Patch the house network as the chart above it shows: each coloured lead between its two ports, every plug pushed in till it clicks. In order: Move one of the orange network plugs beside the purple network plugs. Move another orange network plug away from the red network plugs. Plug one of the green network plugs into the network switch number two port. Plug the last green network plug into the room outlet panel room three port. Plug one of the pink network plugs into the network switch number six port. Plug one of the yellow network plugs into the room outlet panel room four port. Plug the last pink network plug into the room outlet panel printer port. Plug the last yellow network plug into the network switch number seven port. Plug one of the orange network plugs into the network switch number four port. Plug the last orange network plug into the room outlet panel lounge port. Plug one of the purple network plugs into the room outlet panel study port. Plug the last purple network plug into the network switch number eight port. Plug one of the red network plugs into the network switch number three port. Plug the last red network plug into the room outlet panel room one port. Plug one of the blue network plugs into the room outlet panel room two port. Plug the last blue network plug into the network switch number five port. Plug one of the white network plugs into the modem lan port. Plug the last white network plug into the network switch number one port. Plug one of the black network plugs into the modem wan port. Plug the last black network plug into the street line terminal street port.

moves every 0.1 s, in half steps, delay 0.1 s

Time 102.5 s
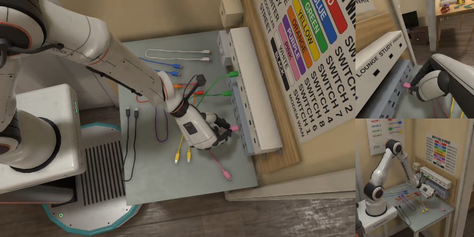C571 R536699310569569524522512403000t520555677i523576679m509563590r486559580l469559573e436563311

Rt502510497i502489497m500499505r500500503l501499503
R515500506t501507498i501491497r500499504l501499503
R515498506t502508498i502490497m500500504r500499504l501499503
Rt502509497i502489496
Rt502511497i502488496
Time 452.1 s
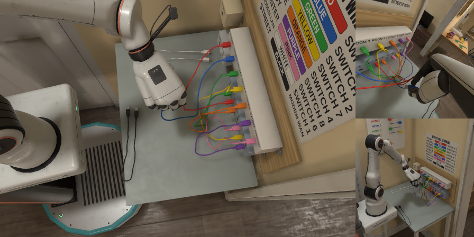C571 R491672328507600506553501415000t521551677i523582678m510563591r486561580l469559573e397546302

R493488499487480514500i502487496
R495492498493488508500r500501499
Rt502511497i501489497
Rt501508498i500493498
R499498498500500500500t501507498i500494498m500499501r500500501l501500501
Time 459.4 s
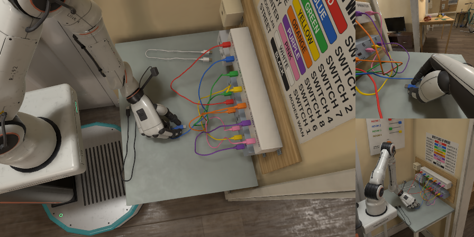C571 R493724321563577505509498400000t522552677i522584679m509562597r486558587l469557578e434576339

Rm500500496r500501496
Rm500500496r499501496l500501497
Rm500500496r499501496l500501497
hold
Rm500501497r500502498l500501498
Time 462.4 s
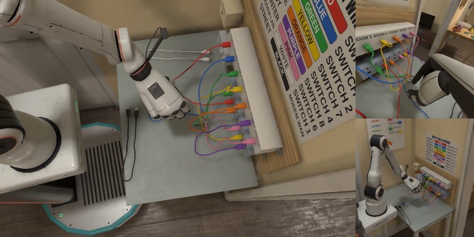C571 R497692332527594520556502417009t521545676i522588679m509562605r486557593l470555585e407549309

R488522507492444514500
R490520503495446507500
R492518502496450502500
R494514501498456501500
R496510500500464500500
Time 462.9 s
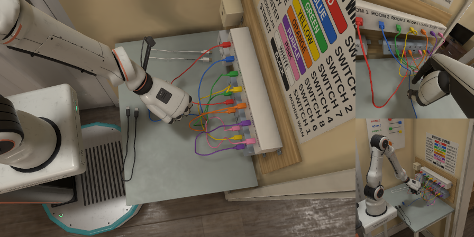C571 R494697334510597522587502451009t521545676i522588679m509562605r486557594l470555585e407549305

R495510498502468499500
R496508500504472498500
R497506499504476500500
R497506499503476501500
R497506499502476499500
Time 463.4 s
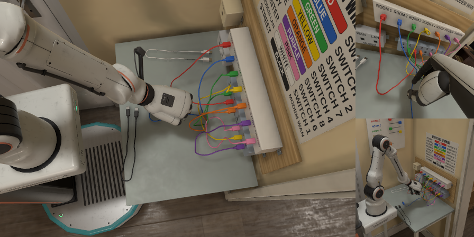C571 R493700334503597525597503477009t521545676i522588679m509562605r486557594l470555585e409549303

R497506499504478498500
R497506499504480500500
R496506500504478500500
R495508498506478499500
R492510498507478501500
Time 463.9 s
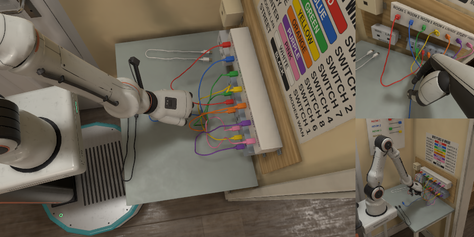C571 R492703334498596527600502501009t521545676i522588679m509562605r486557594l470555585e414550300

R489512497512478501500
R484512495517476502500
R477516492521474505500
R466526487532472508500
R449534486542474511500
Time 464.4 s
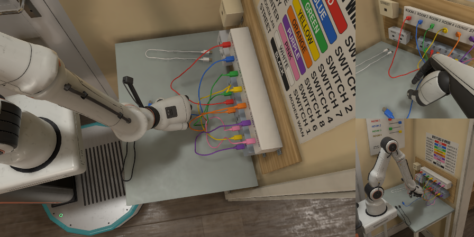C571 R487706333489592537597502522009t521545676i522588679m509562605r486557594l470555585e421553296

R434542492546480514500
R430546501542488514500
R436546512529498512500
R449538519517504507500
R464526517508506502500
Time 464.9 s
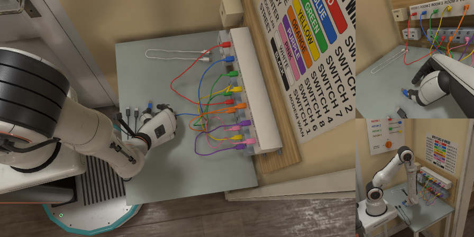C571 R470717335475574562594502535009t521545676i522588679m509562605r486557594l470555585e444569282

R478514510
R488506504501502502500
hold
hold
R500498500
R501498506500502500500
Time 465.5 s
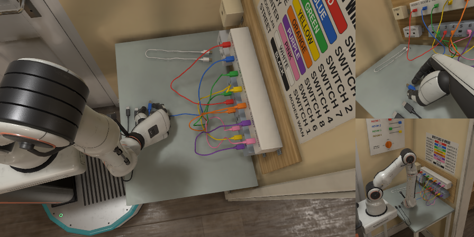C571 R466720337476572565595503533009t521545676i522588679m509562605r486557594l470555585e449574281

R499500512
R499506510
R499512503
R499514498i500499499
R499514498
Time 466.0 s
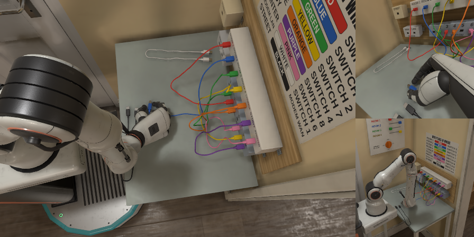C571 R466721339476572565595503532009t521545676i522588679m509562605r486557594l470555585e451575283

R500510500
R498506501
R497502499
hold
hold
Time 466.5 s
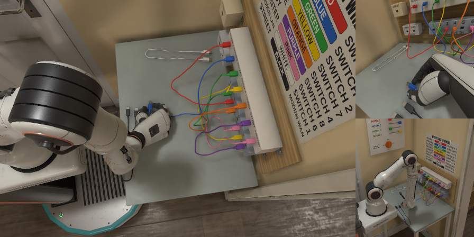C571 R466724339476572565595503532008t521545676i522587678m509562605r486557594l470555585e453578283

Rt500503500i500499500l500500499
Rt500505499i500496499m500500496r500501496l500500497
Rm500499495r500500496l501500496
Rr500500496
R500500500m500500495r500500496l501501496
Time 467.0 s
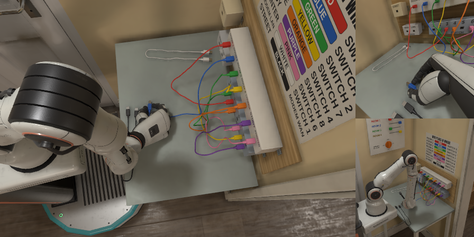C571 R466724339476572565595503532003t521549676i522584677m509562602r486558591l470556582e453578283

Rm500500496
Rm500500496r499501497
Rm500500498l500501499
hold
Rr500501499
Rt500503500i500498500
R498500501t500504499m500500498r500501498l500500498
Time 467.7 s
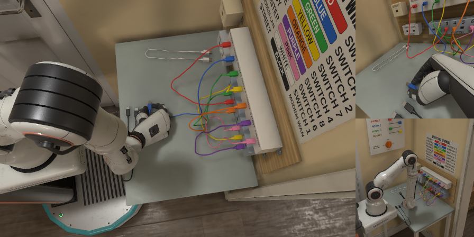C571 R466724339476572565595503532003t522549676i522583677m509562596r486558586l470557578e453578283

Ri500497499m500501496r500501497l500501497
Rt500506499i501495499r500501497
Rt500504499i500496499m500501496r500501497l500501497
R499500498r499501497
Rt500506499i501495499m500500498r499501498
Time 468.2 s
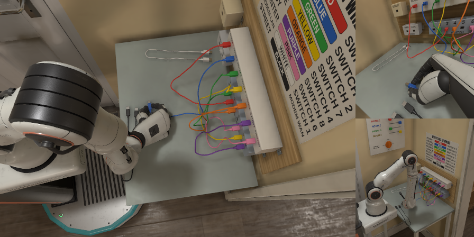C571 R466724339476572565595503532001t522551676i523582677m510563592r486559582l469558575e453578283

Rt500507498i501494498m500500498
Rt500508498i501492498r500501499l501501499
Rt500509497i501491497
R500498500t501512496i502489496
R502492499501500497500t501513496i502488496
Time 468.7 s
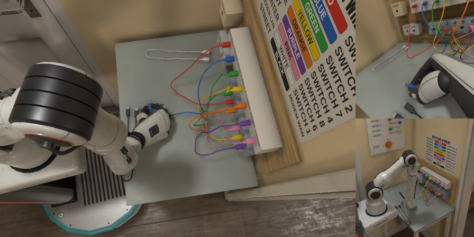C571 R466724339476572565595503532000t522551676i523582677m510564589r486561580l469560573e453578282

R502482499499494494500
R497474504497482486500t501509497i501491497r500501499
R491470509496470475500t501508498i501493498
R483468511493458463500t501504499i500496499
R477468512493450454500t502506499i501494499
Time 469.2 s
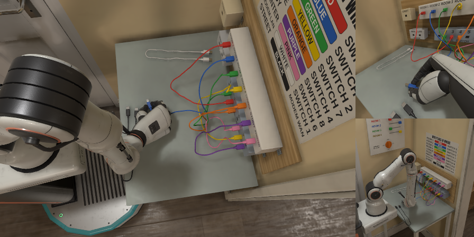C571 R466720339476576561590493543000t521552676i523581677m510564589r486561579l469560572e450574283

R474468514495446448500t502508498i501492498
R474470512496446447500t502509497i502491497
R475474509497448449500t502511497i502489496
R478474505498446446500t502512496i502488495
R482476501498448446500
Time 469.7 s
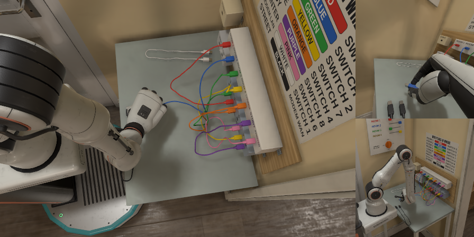C571 R461712342491589546547464580000t521552676i523581677m510564589r486561579l469560572e443567286

R488478495498450446500t502513496i502488496
R493480488499450444500
R500482479496452443500
R507482471495454441500
R514484463495456441500
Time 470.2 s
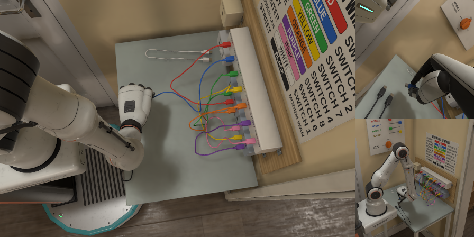C571 R459706340519588544482459590000t521552676i524581677m510564589r486561579l469560572e436562285

R524486453493460440500
R532488442489462438500
R538488432485464435500
R542488427484466436500
R547484427481466435500
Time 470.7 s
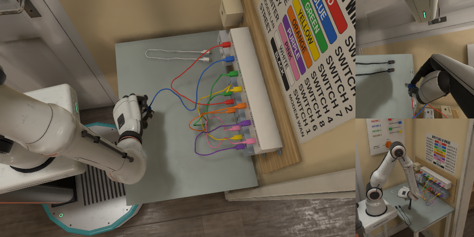C571 R468702326549571551434493575000t521552676i524581677m510564589r486561579l469560572e429558280

R547484436481468435500
R549480444482468433500
R549478455481468435500
R551476463480468434500
R551474472482470433500
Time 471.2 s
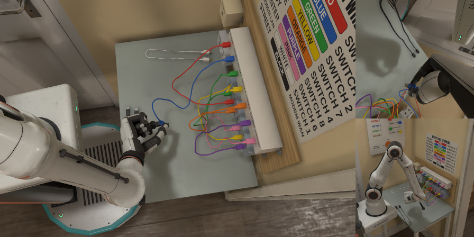C571 R481695311567541562426548548000t521552676i524581677m510564589r486561579l469560572e422555276

R550472480482470433500
R550472487481472435500
R548472492478472435500
R543474495476472435500
R540476494476472438500
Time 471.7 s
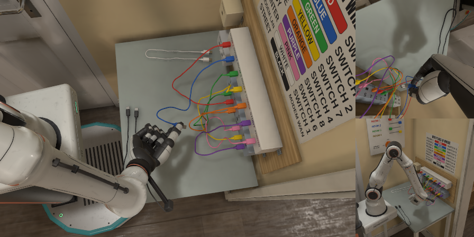C571 R494686307562511578463591516000t521552676i524581677m510564589r486561579l469560572e421554275

R535480493476476443500
R526486493480482454500
R518490495483486464500
R512492496488492477500
R505496497493496488500
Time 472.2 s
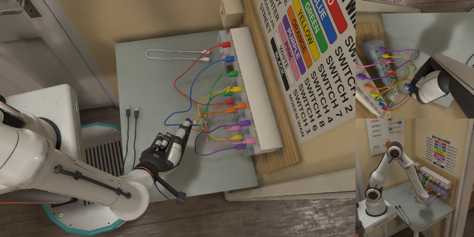C571 R501681306545503589509599492000t521552676i524581677m510564589r486561579l469560572e422555274

R502498499
Rt503510497i500491497
Rt503505499i500495499m499501499
Ri500496499m499500500
Rt502505499
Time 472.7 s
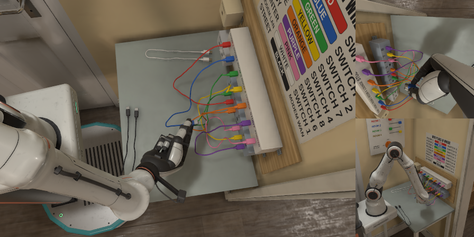C571 R502680306543503590515598490000t521552676i523582678m510564589r486561579l469560572e422555274

Rr500500501l500499501
Rt501505499m500500501
R505500502498500501500
R518502504499500503500
R541504509500498504500
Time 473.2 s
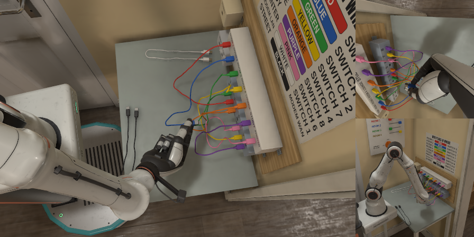C571 R503680306543504590514598489000t522551676i523582678m509564590r486561580l469559573e422555274

R564508513499496507500
R578518519499496510500
R579532521500498509500t501507498i501492498
R573546522498498505500t501509497i501491497r499500499
R562560521499500503500t501510497i501489497l501501499
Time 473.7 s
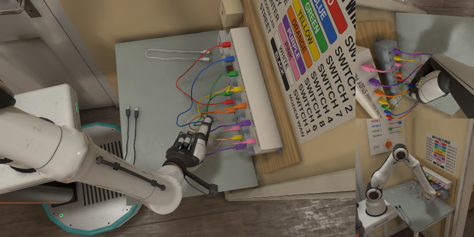C571 R522686310540506591507599490000t522552676i523582678m509564590r486561580l469559573e438565275

R548560522t501512496i502488496m500500499
R537550518t501513496i502487496
R527534513t501514496i502486495
R515520508
R507510505499502498500t502513496i502488496
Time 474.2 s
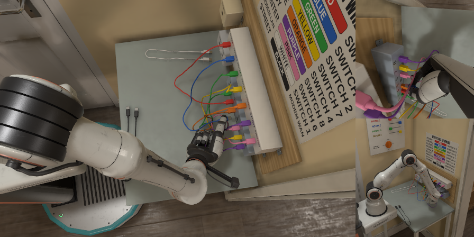C571 R533699315539506592507599490000t521552676i523580678m509564589r485561580l469560572e448574275

R504502503t502515496i502487496
hold
hold
Rt503515495i503486495
hold
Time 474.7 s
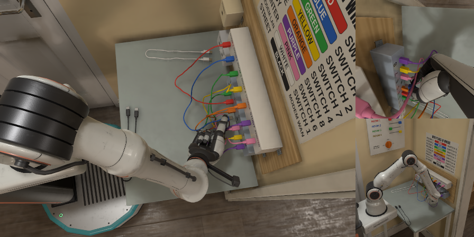C571 R534700315540507591507599489000t520552676i523581678m509564589r485561580l469560572e449575276

R502500499502500504500
R508500498505502509500
R510502497507502512500
R512502496509502513500
R510500497508502511500
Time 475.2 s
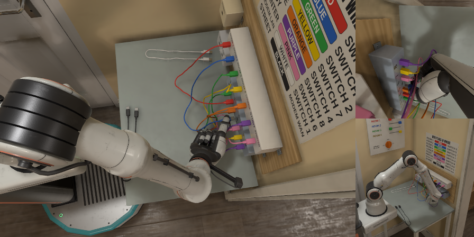C571 R535700315541507591501600492000t520552676i524580678m509564589r485561580l469560572e450576276

hold
hold
hold
R501500497503500505500
R503500496505498509500
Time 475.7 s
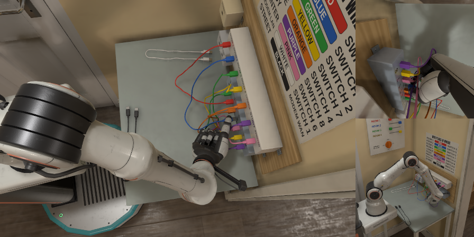C571 R537700315542506591496600496000t520552676i524580678m509564589r485561580l469560572e451577275

R505500497504498507500
R506500499
R509500500
R509498500
hold
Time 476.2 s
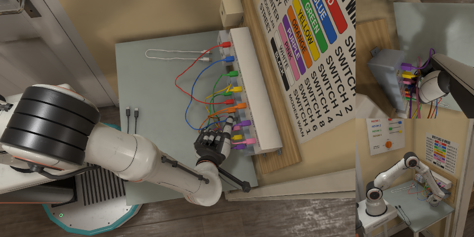C571 R538701315541506591491600498000t520552676i524580678m509564589r485561580l469560572e452579275

hold
hold
hold
R504500500502502499500t504518494i502483494
R505500502t504521493i502480492
R508500502502502499500
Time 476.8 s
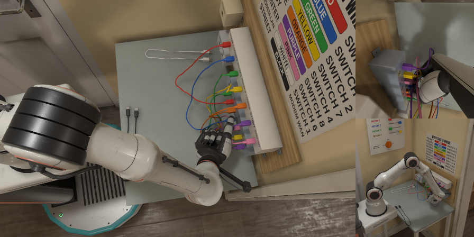C571 R539701315542505590491600498000t519552676i523580678m509564589r485561580l469560572e453579275

R510498501
Rt505521493
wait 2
R503498501t506523492i504478491
R500498500
R500496500502500504500t506524492
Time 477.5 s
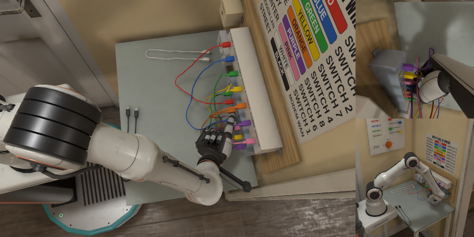C571 R539701315543505590491600499000t518552676i523580678m509564589r485561580l469560572e453579275

R500496500503500505500
R503496501
R507496501
R510496501
R510496501
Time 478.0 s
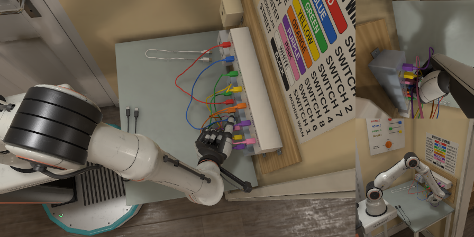C571 R539700315543505590489599500000t518553676i523581678m509564589r485561580l469560572e453579275

R510496501
hold
hold
R508496502t506529489i505471488
R511496503t507531488i506470487
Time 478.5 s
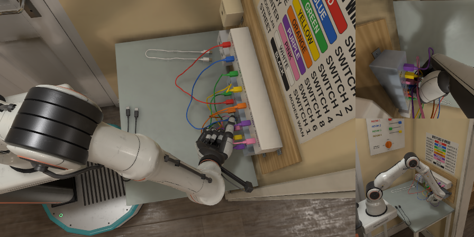C571 R540700315543505590488599500000t518553676i523581678m509564589r485561580l469560572e453580275

R516496505i503469486
R521494505
R520494507502500499500
R524494507
R524494507
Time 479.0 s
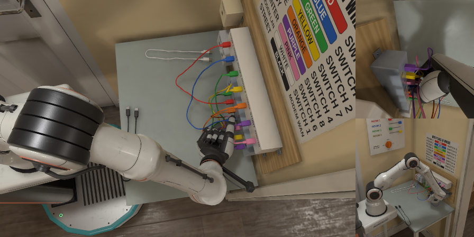C571 R541700316543505590487599500000t516555675i525581678m509564589r485561580l469560572e454580275

hold
hold
hold
hold
hold
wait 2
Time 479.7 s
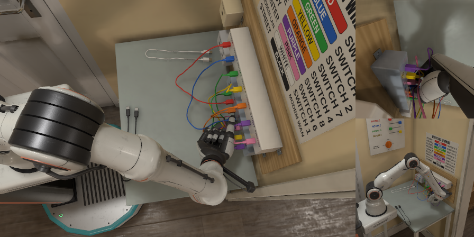C571 R541700316543505590487599500000t515556675i525581678m509564589r485561580l469560572e454581275

hold
hold
hold
hold
hold
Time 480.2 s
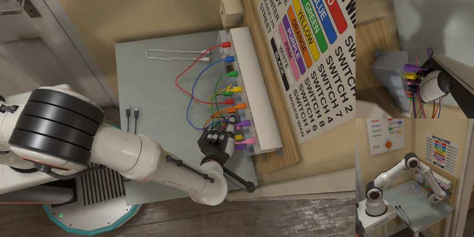C571 R541700316543505590487599500000t515556675i525581678m509564589r485561580l469560572e454581275

hold
R510496501
R499498498t509526490i502471487
R499500498t508518494i501478491m500499504r500499502l501499502
R503498496499500498500t505504499i495491496m500499508r501495505l501498505
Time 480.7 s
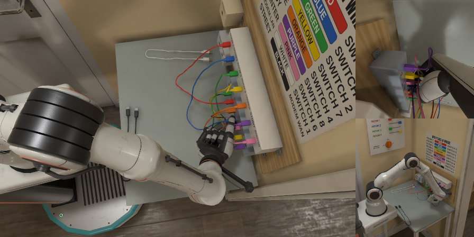C571 R539701316543505590487599501000t520555675i536579678m509563590r485561580l469559573e453580275

Rt501494501i487503500m500499515r500497512l502495509
Rt505492502i495504500m500499513r500498510l501497509
Rt506494501i497505500m500500508r500500507
Rt505495501i497505500r500500503
R502496499t505496500r500500502l500500502
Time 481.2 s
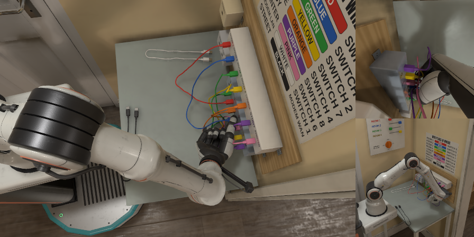C571 R540701315543505590488599500003t520549676i522583678m509562605r486557592l470555583e453580275

R499496498
R488496491
R478496485t500499500i499501500
R473496487t499506499i501495499m500500498r500500498l501501499
R473496496t499512497i502489497m500499495r500500496l501501496
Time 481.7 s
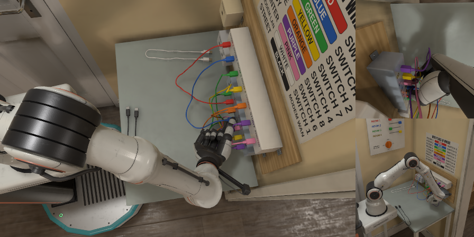C571 R538701314544505590488599500007t523547676i522586678m509562606r486557594l469555585e452579274

R483496502t500515496i502486496r500500496
Rt500509497i501491497m500500495r500500496l501501496
Rt499490503i499509503m500500503r500500503l500500503
Rt499488504m500500503r500500503l500500503
Rt499490503m500500503
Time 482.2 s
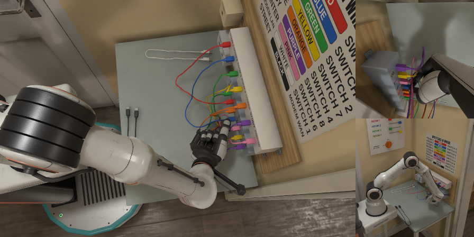C571 R535700314543505590488599500000t522553675i523579677m509562602r486557591l470556582e451578274

Rt500498501m500500502r500500502l500499502
Ri499501500
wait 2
R495498507502500492500
R492500511502500487500t500505499i501497500
R492502507502500492500t500507499i501495500
